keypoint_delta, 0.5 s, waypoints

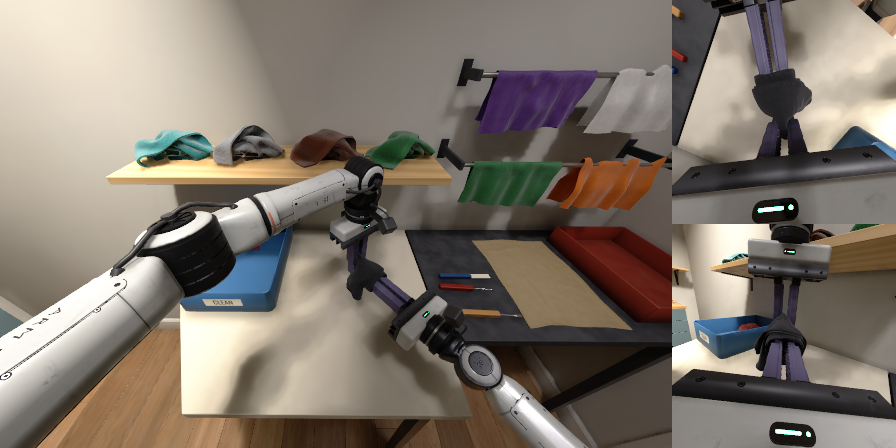R 81 435 356, -63 0 78, 77 7 63, 7. L 50 444 391, 0 100 0, -78 0 -63, 10. Base. Head 0 38. Camera 576, 0 61 79, 100 0 0

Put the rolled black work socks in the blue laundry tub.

R508500490496499497503500503 L499500500505501502498501497
